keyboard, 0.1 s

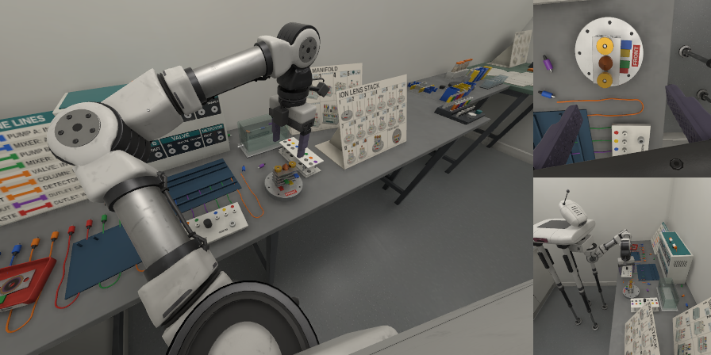R 60 290 412, 1 100 1, 64 0 -77, 86. Base. Camera 506, 0 71 70, 100 0 0

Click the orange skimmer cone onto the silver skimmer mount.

> a1 r6 s9 z24
